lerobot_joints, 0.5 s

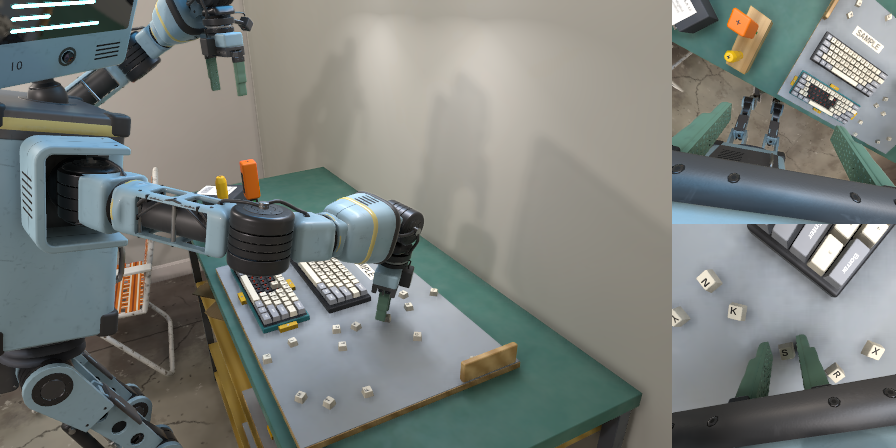R joints 92 68 -89 72 97 -81 -119, 461 -529 900, -9 14 -99, 85 53 -1, 28. L joints 136 -7 -73 57 -71 115 -107, 426 -70 1316, 0 0 -100, 0 -100 0, 110. Torso joints 478. Base. Camera -163 -1145 1516, 58 70 -43, 75 -66 -5
{"right_j1.pos": 92.0, "right_j2.pos": 68.4, "right_j3.pos": -89.4, "right_j4.pos": 72.5, "right_j5.pos": 97.2, "right_j6.pos": -80.8, "right_j7.pos": -119.2, "right_grip.pos": 25, "left_j1.pos": 135.5, "left_j2.pos": -7.0, "left_j3.pos": -73.0, "left_j4.pos": 56.9, "left_j5.pos": -71.1, "left_j6.pos": 115.2, "left_j7.pos": -107.2, "left_grip.pos": 100, "t1.pos": 477.6, "forward.pos": 0.0, "left.pos": 0.0, "turn_left.pos": 0.0}

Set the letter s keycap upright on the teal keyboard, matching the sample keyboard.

{"right_j1.pos": 91.5, "right_j2.pos": 68.2, "right_j3.pos": -89.4, "right_j4.pos": 72.1, "right_j5.pos": 97.2, "right_j6.pos": -80.2, "right_j7.pos": -119.7, "right_grip.pos": 9, "left_j1.pos": 135.5, "left_j2.pos": -7.0, "left_j3.pos": -73.0, "left_j4.pos": 56.9, "left_j5.pos": -71.1, "left_j6.pos": 115.2, "left_j7.pos": -107.3, "left_grip.pos": 100, "t1.pos": 477.6, "forward.pos": 0.0, "left.pos": 0.0, "turn_left.pos": 0.0}
